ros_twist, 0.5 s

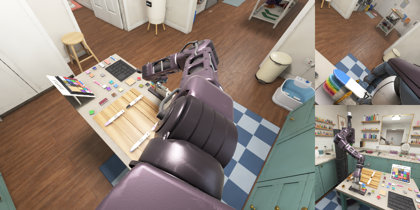R 321 -583 86, 5 -3 -100, -24 -97 2, 14, tips 11 25 104, 19 52 105, 5 52 105, -8 36 47, -19 35 43. Base. Head -64 56. Camera 82 -68 706, 24 -50 -83, -90 -44 0

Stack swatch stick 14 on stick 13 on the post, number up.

twist: {linear: {x: -0.001, y: 0.001, z: -0.012}, angular: {x: 0.00, y: 0.00, z: 0.00}}
gripper: {position: 0.000}
thumb: {thumb_x: 0.000, thumb_y: 0.000, thumb_z: 0.000}
index: {index_x: 0.000, index_y: 0.000, index_z: 0.000}
middle: {middle_x: 0.000, middle_y: 0.000, middle_z: 0.000}
ring: {ring_x: 0.000, ring_y: 0.000, ring_z: 0.000}
little: {little_x: 0.000, little_y: 0.000, little_z: 0.000}
cmd_vel: {linear: {x: 0.000, y: 0.000}, angular: {z: 0.000}}
head: {pan: 0.00, tilt: 0.00}
